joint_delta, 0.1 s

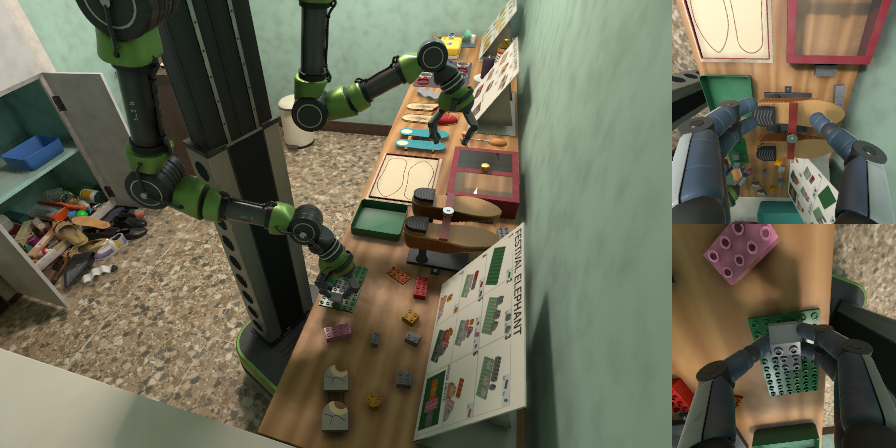R joints -35 -21 97 -12 -40 -160, 315 -71 48, -5 -2 -100, -92 -38 5, 25, tips 0 -20 144, 12 22 147, -12 22 146. L joints 38 -17 134 12 -80 163, 341 400 291, 0 0 -100, 94 34 0, 58, tips 0 38 145, 12 -37 147, -12 -37 147. Torso joints 816. Base. Camera 803 -517 869, -54 52 -66, 74 67 -8

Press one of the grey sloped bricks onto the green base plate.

R505500481513523476485t500528486i500475490m500475490 L500500500500500500501t500500501i500500500m500500500 B500500500
